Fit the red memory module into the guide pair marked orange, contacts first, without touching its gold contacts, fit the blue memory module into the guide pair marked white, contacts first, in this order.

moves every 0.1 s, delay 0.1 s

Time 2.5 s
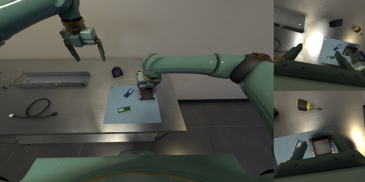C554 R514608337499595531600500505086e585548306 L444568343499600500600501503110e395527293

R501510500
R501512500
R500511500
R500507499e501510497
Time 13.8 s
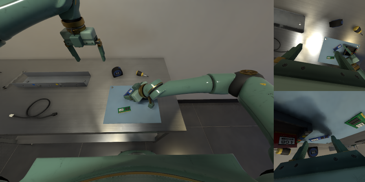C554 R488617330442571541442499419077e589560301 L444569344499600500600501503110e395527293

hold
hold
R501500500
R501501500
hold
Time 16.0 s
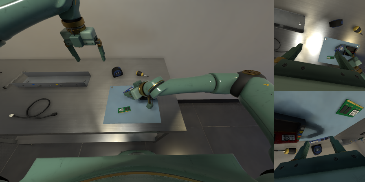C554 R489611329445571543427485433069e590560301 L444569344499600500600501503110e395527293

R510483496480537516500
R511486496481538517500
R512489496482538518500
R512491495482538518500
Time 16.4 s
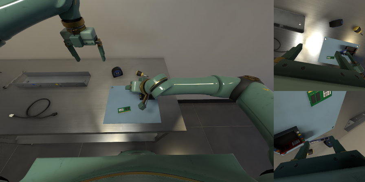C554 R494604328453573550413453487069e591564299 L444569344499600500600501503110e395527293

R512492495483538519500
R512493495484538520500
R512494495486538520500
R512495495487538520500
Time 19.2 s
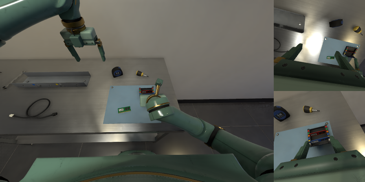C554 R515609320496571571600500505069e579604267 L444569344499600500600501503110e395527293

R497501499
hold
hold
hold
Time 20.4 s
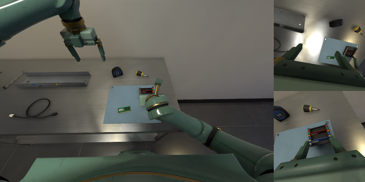C554 R514609320496572569600502504069e577605266 L444569344499600500600501503110e395527293

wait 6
R499500500
R499501500
hold
R500501499
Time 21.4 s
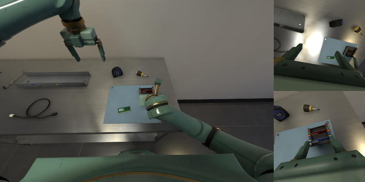C554 R514609320496572569600502504069e577605267 L444569344499600500600501503110e395527293

R500501499
R500502499
R500503500
R500505500
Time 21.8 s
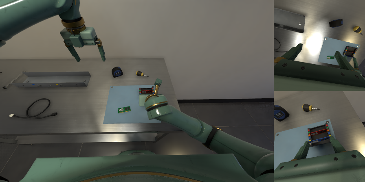C554 R514610320496572569600502503069e577605266 L444569344499600500600501503110e395527293

R500507500499500500505
R500500500500500500500
hold
R499498500499500499500
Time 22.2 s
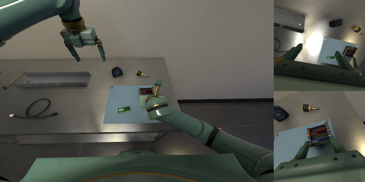C554 R514611321496572569600503503069e578605266 L444569344499600500600501503110e394527293

R500499499
hold
hold
R500497500
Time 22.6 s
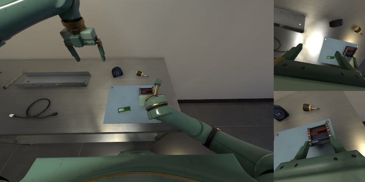C554 R514610320496573569600502503069e577605266 L444569344499600500600501503110e395527293

R500495500
R500496499
hold
hold
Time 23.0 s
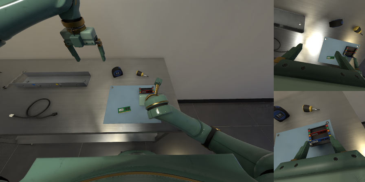C554 R514609320496572569600502503069e576605266 L444569344499600500600501503110e395527293

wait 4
R501500500500499498500
R501501500500499496500
hold
hold
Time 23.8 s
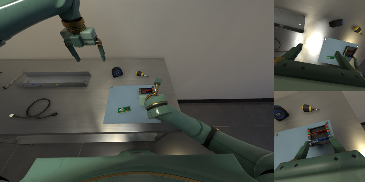C554 R515609321498573569600499504069e576605266 L444569344499600500600501503110e395527293

hold
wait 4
R500500500502500499500
R500501499504501499500
hold
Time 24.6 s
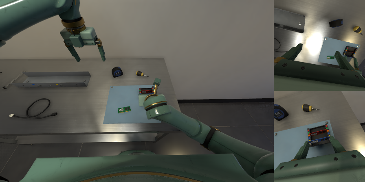C554 R514609320499572569600498504069e576605266 L444569344499600500600501503110e395527293

hold
R500499500
hold
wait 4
R500500500501500500500
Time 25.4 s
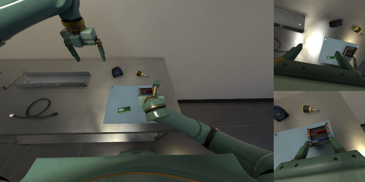C554 R514610320500570571600498503069e576605266 L444569344499600500600501503110e395527293

R500501500
R501501500501500500500
R500501500
R500501499
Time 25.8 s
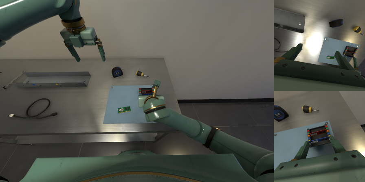C554 R515610321500569572600497503069e577605266 L444569344499600500600501503110e395527293

R500502499
R500503500
R500504500
R500504499
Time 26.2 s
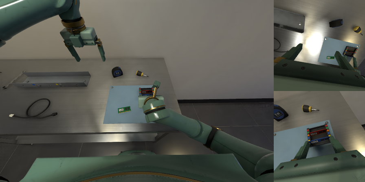C554 R514611321500569572600498503069e578605266 L444569344499600500600501503110e395527293

R500504499
R500504500
R500503500
hold
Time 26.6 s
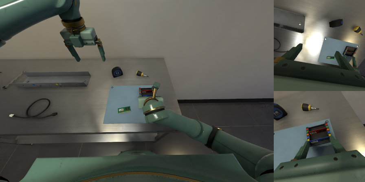C554 R514613321500569572600497503069e579605266 L444569344499600500600501503110e395527293

hold
R500500499500500500517
hold
hold
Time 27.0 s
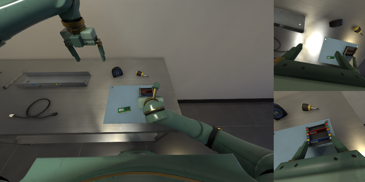C554 R514613320500569572600498503086e579605266 L444569344499600500600501503110e395527293

hold
hold
hold
hold
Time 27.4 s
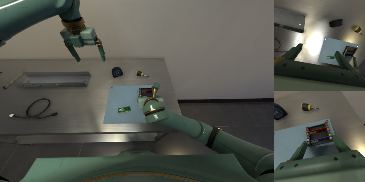C554 R514613320499569572600498503086e579605266 L444569344499600500600501503110e395527293

hold
hold
Re505493510
Re511485522
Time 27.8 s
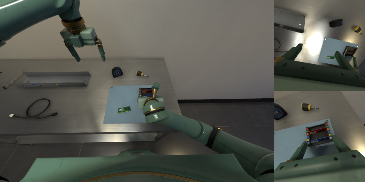C554 R514613320499569572600498503086e579605266 L444569344499600500600501503110e395527293

R500500500e513478529
R499500500500499500500e512475530
Re510473531
Re508471531
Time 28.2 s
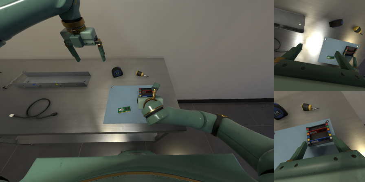C554 R514614320499569573600498503086e583597277 L444569344499600500600501503110e395527293

R500499500e505469530
Re502467529
Re500465528
R499499499e498463527
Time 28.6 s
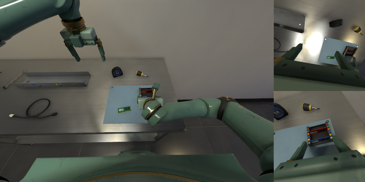C554 R514613320499569573600498503086e586584289 L444569344499600500600501503110e395527293

R499497499e496465523
R500492500e497477515
R500484499498500500500e499486508
R500473499494500500500e501484508
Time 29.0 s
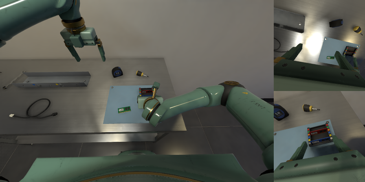C554 R515612320499569572600498503086e585571298 L444569344499600500600501503110e395527293

R500466500488499500500
R500468501479499499500
R500474500472498499500
R500480500471498500500
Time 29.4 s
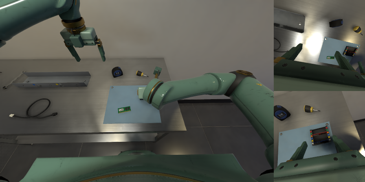C554 R515599321500583555600497505086e585561302 L444569344499600500600501503110e395527293

R499485500475498501500
R499488500483499501500
R500490499491500500500
R500495499496500500500
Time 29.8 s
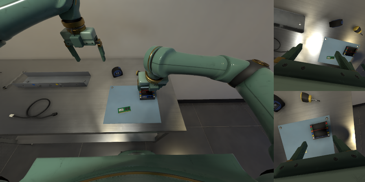C554 R514593321498596527600500507086e586552304 L444569344499600500600501503110e395527293

hold
hold
hold
R500499499
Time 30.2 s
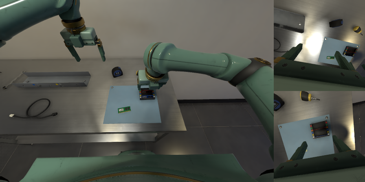C554 R514592321498597525600500507086e586551305 L444569344499600500600501503110e395527293

hold
hold
hold
hold
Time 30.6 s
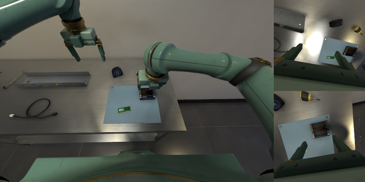C554 R514592321498597525600500507086e586551305 L444569344499600500600501503110e395527293

hold
hold
hold
hold
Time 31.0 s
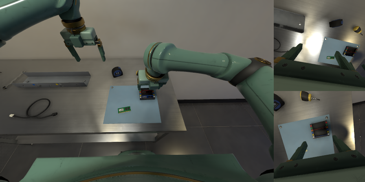C554 R514592320498597525600500507086e586551305 L444569344499600500600501503110e395527293

done
